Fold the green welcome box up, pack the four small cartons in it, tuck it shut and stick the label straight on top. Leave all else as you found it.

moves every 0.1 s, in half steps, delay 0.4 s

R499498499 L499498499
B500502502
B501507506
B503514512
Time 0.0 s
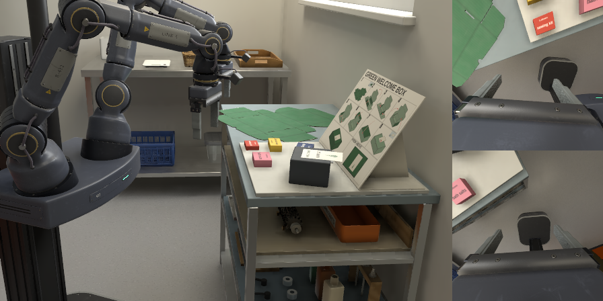C520 R484599556500600500464500407110e416520523 L494601658500600500464500407110e421513652

R497500503 L497500503 B505522518
B505529524
B506535529
B507541535
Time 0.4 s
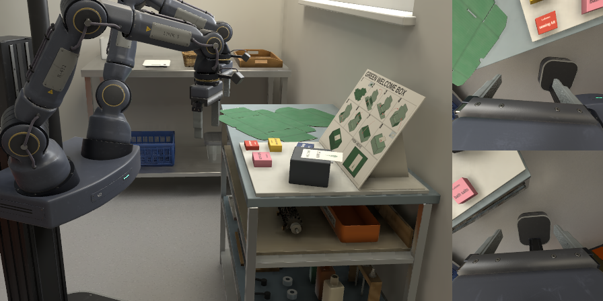C520 R485599559500600500466500406110e417520524 L494601661500600500466500406110e422513653

B508547539
B509552544
B509556547
B509560551
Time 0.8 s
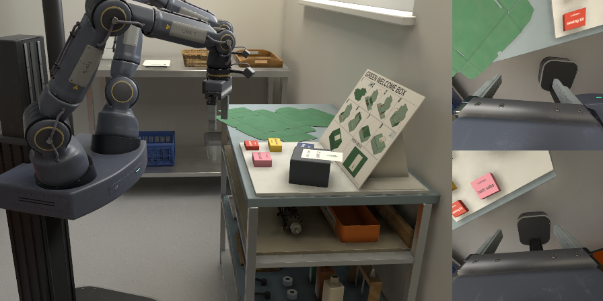C520 R494599580500600500473500404110e427520538 L494601682500600500473500404110e423513667

B510564554
B511566555
B511568557
B510569558
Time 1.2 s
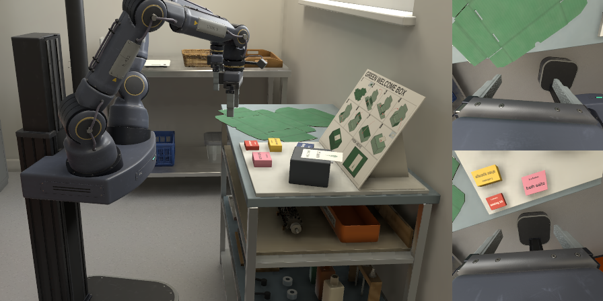C520 R504599618500600500487500401110e444520565 L491601719500600500487500401110e422513693

R497498497 B510570559
B511571559
B511569558
B510566556
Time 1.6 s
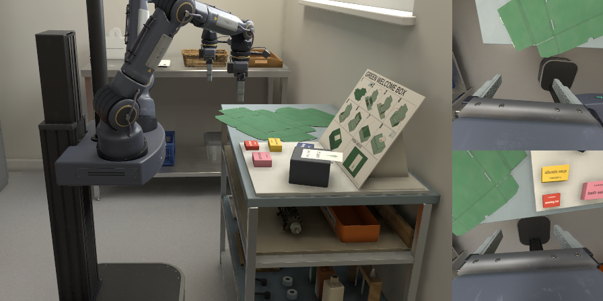C520 R510599666500600500504500400110e459520603 L479601763500600500504500400110e416513725

B510565555
B509560551
B509557548
B508553544
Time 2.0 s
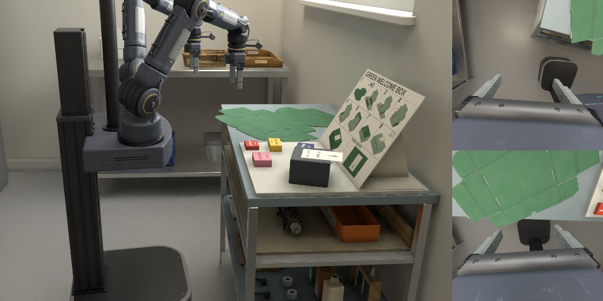C520 R508599716500600500522500402110e469520645 L460601807500600500522500402110e405513757

B508547540
B507541535
B507536531
B505528524
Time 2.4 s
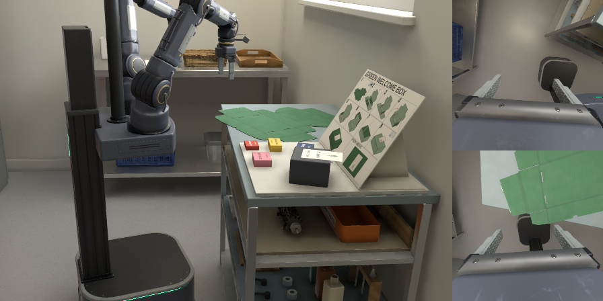C520 R498599759500600500537500407110e470520684 L436601840500600500537500407110e389513784

B504522518
B503515512
B502507507
hold
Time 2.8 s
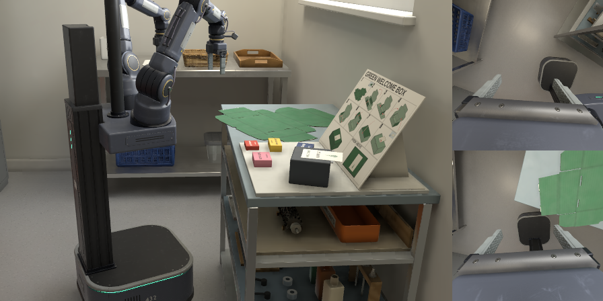C520 R487599786500600500546500411110e468520710 L418602861500600500546500411110e376513801

hold
hold
hold
R522510468503502500460 L517506461500500500460
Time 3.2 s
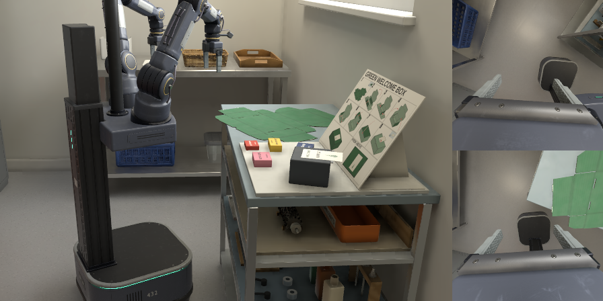C520 R484599794500600500549500413110e466520720 L412601867500600500549500413110e370513807

R548522432506504503460 L540512420501500499460
R564526404509506505460 L554512391501502499460
R568526399510506504500 L556512383501502499500
R571528396510506504500 L561514378501502499460
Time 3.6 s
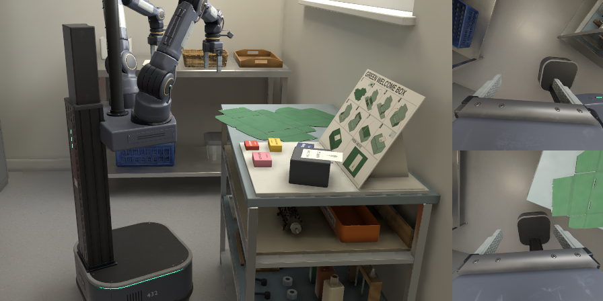C520 R484599794500600500549500413110e466520720 L412602866500600500549500413110e371513807

R572528395510504507500 L562514377500502497460
R574526396509504508500 L561514378500502497460
R578526395507502507460 L562514377501502496460
R577526396507500507460 L562512377501502496463
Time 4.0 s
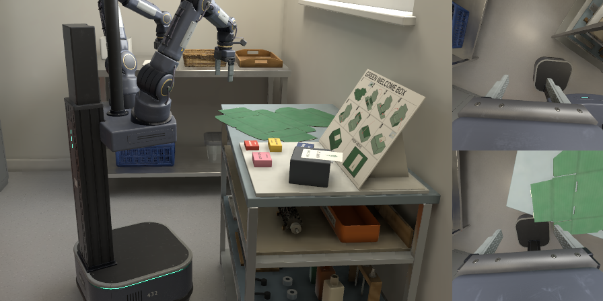C520 R499605773497600507545507411110e470517705 L425605842501600501548501412073e367512802

R577528396507498507460 L563512375500502494500
R575530403507496507460 L562512380500500494500
R575534403507494507460 L562514380500500494500
R575540406511492505500 L563514378500500494500
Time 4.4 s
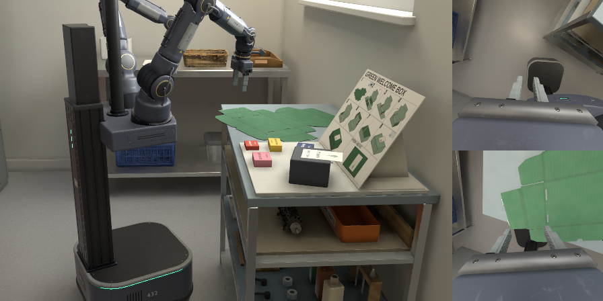C520 R516611751492599514543516411063e474518692 L438608816503600503547501412015e368512803

R569546416516492504500 L562514380500500494500
R547550442514494502500 L563516378500498494500
R523548470513498501500 L565518377500498494500
R507526490507500498500 L562520382501498493500e616524453
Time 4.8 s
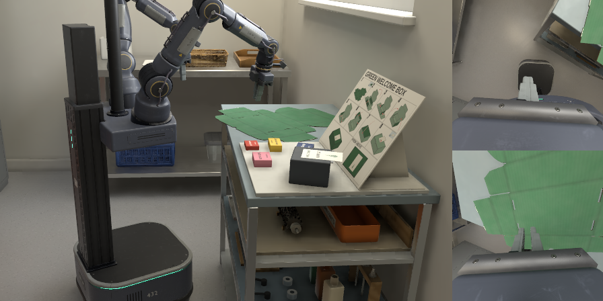C520 R533619729485597520545524414005e481523684 L452611790506600504546501411000e382513810

L562522382501498493500e612528438
L564524384501496493500e603530424
L564528387503496491500e590534414
L562536391503498491500
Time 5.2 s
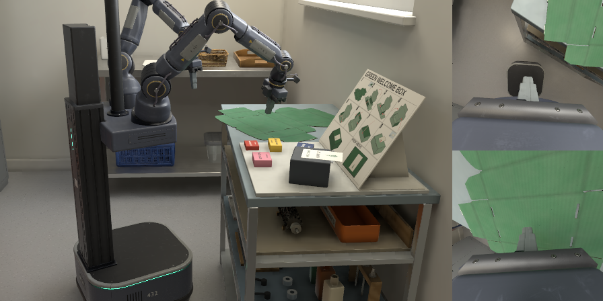C520 R542629718482594529546534418000e490531678 L466615763510599505547500412000e408516807

L556542404504498493500
L541548431503498494500
L522544465501498496500
R497498503 L510526490501500496500
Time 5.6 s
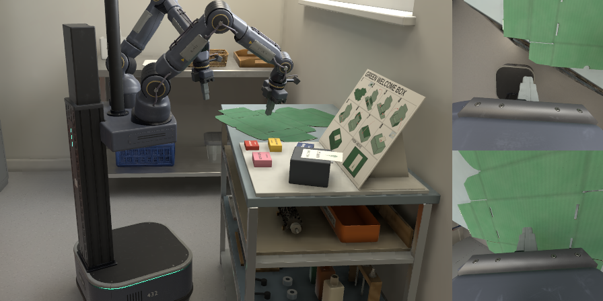C520 R542630718483594529547534418000e490531678 L480621737514599508549500413000e431523790

L503508500
hold
hold
hold
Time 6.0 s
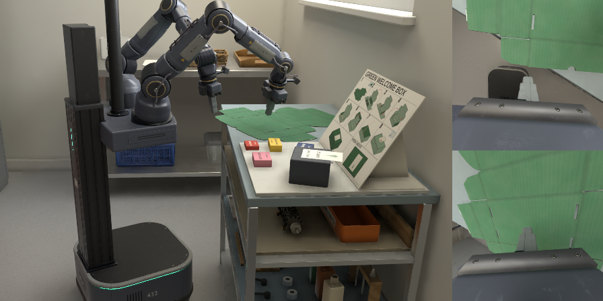C520 R542629718483594529547534418000e490531678 L488631724517598511550501414000e442531774

hold
hold
R496496502 L496496502
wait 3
R496528502
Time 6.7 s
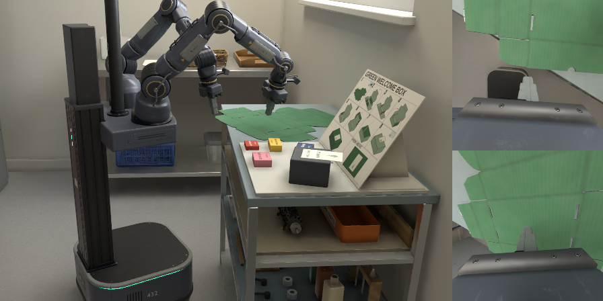C520 R542630718483594529547534418000e490531678 L488631724518598511550500413000e442531773

R494554500
R496548499
R497528500
R496512502 L496498502
R496502504
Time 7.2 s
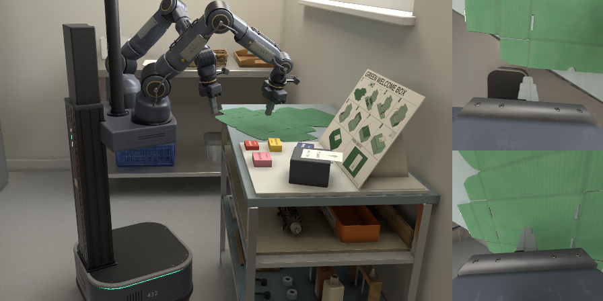C520 R542632719483594529547534418000e491532678 L488631725518598511550500413000e442531774

R488502519
R480502539
R474502550
R474504550
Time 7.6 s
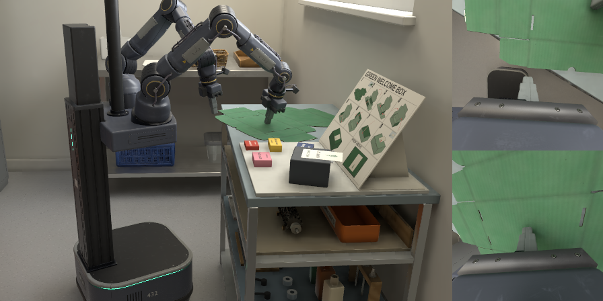C520 R542639718483594529547534418000e494535678 L488631725518598511550500413000e442531774

R474504550
R474504550
R473502549 L499498501
R476502543 L499496501
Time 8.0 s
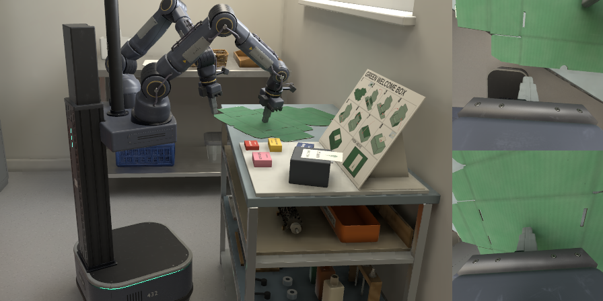C520 R539639724483594529547533418000e494534681 L488631725518598511550500413000e442531774

R482502527
hold
R496502504
hold
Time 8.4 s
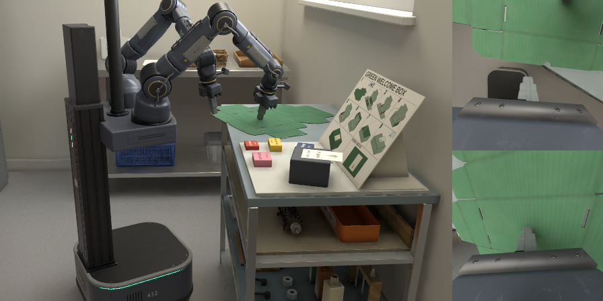C520 R535639734483594529547533418000e493533685 L488631725518598511550500413000e442531774

hold
R497506503 L502520510504504493500
R497508503 L506540517508508483500
R497508503 L506546514511508477500
L507542507512504478500e497508451
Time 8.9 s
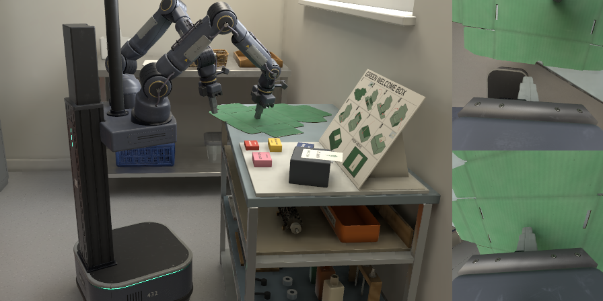C520 R533639738483594529547534418000e493533687 L488631725518598511550500413000e442531774

L507536504511500483500e502512458
L509526505505500489500
L513514510
L514502511
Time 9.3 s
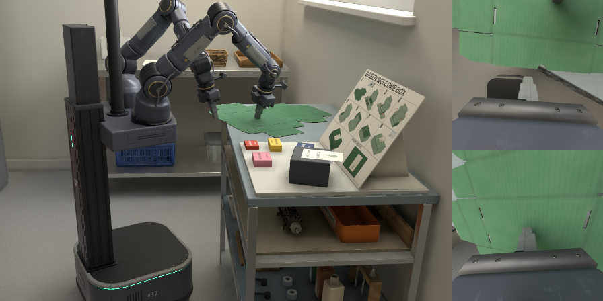C520 R533639738483594529547534418000e493533687 L489638727529595515546500411000e441531769

L510492510
L504484504
L503476503
L506472503
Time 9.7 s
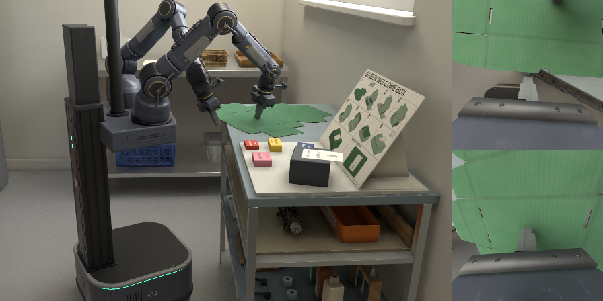C520 R533639738483594529547534418000e493533687 L492644728537591519546500411000e442534762

L511464505497500497500
L516460509493500496500
L526456513489500497500
L536454517483500500500
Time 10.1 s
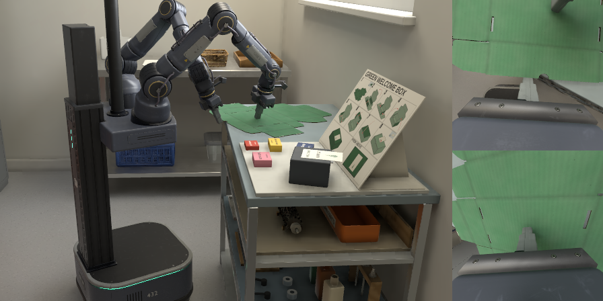C520 R533639738483594529547534418000e493533687 L494642729537591519546500411000e442533764

L547460526477500503500
L553472528476502508500
L553488528480502509500
L552500530485502513500
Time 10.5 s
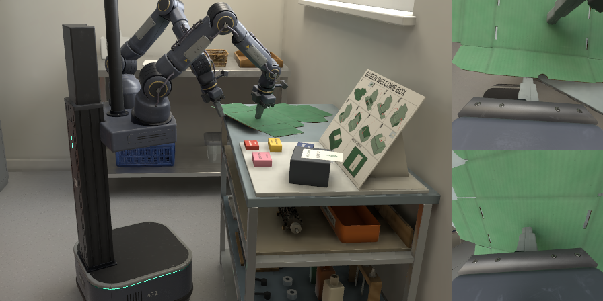C520 R534639738484594530547534418000e493533687 L496634731537592515546496411000e440530770

L546516527489502514500
L540526524492502512500
L530532518494502506500
L523532514
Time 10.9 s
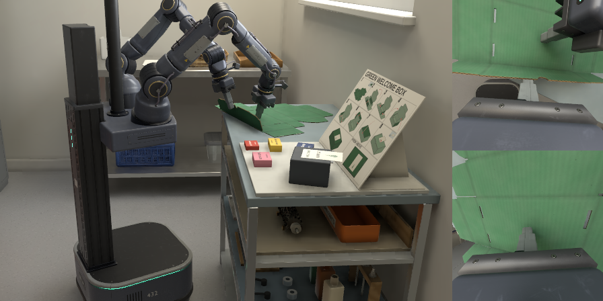C520 R534639738484594530547534418000e493533687 L507628736532595499545484412000e442532785

L513532510e518526504
L509532508e517524502
L507534507
L506534506501500501500
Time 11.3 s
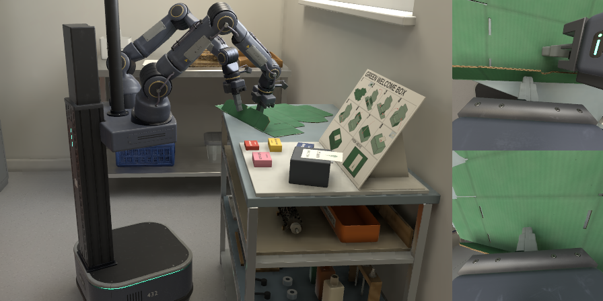C520 R534639738484594530547534418000e493533687 L515633740523597492545482413000e449541791

hold
L503528506
L496508502
L487486496501500501500
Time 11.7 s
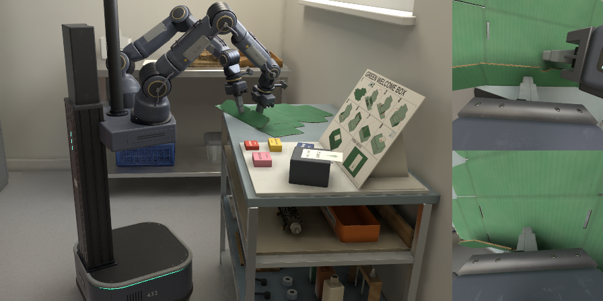C520 R534639738485594530547533418000e494533687 L516634741524597492545482413000e450542792

L473466488504498496500
L458454480507498487500
L441462472514498483500
L431480471517496485500
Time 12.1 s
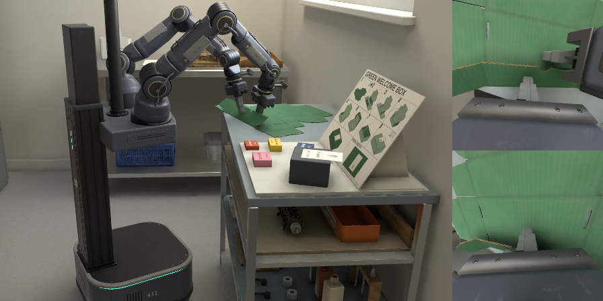C520 R534639738484594530547534418000e494533687 L516635741524597493545482413000e450542791

L442496489510498501500
L459506514501502520500e506508525
L463512531497502533500e520522546
L457516536498502537500e518524548
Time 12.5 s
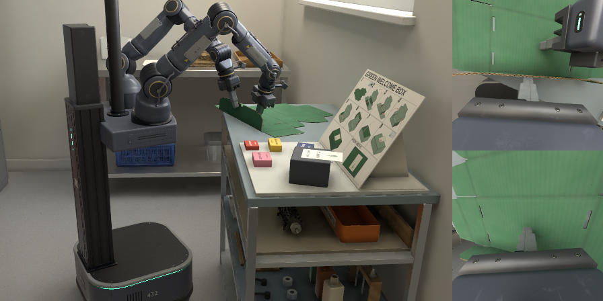C520 R534639738484594530547534418000e493533687 L508627737531595499545484412000e443532786

L449524548498502534500
L446536562497502530500
L455540565498502517500
L467538555
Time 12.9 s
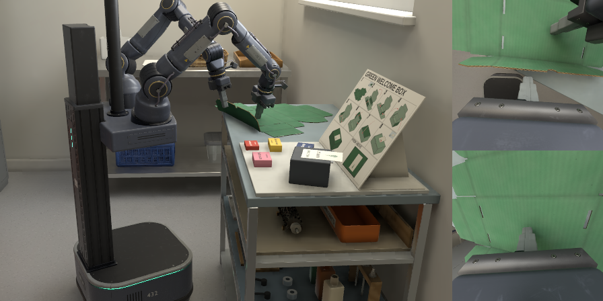C520 R533639738483594530547534418000e493533687 L498628738521598502546492412000e441531788

L480524533
L492506512
hold
hold
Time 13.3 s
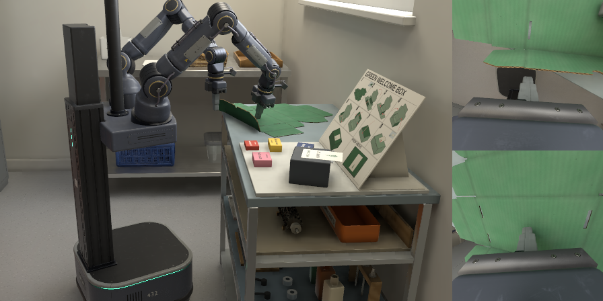C520 R533639738483594529547534418000e493533687 L488635750500600500546500411000e442534798

hold
hold
hold
L499500499
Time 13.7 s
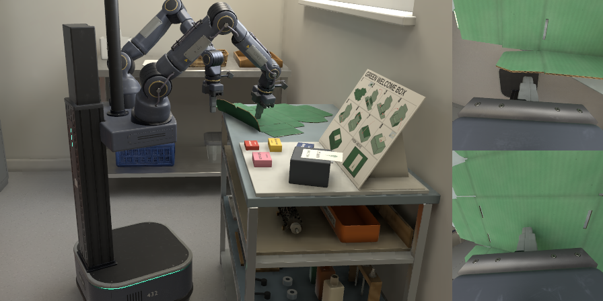C520 R533639738484594529547534418000e493533687 L485638754500600500546500411000e441534800

hold
L500500500
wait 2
L504506531
L511510561500502500500
L523500569
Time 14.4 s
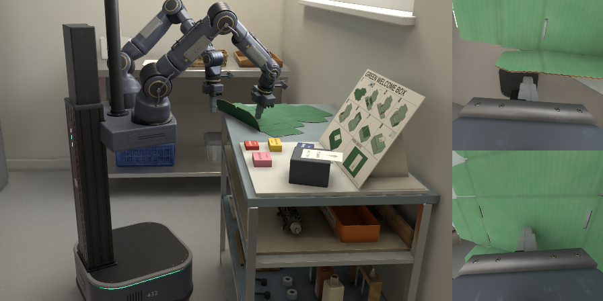C520 R533639738484594529547534418000e493533687 L486638754500600500546500411000e441534800

L534486560
L545480543499500499500e501516528
L552482524494500497500
L555484503491500495500
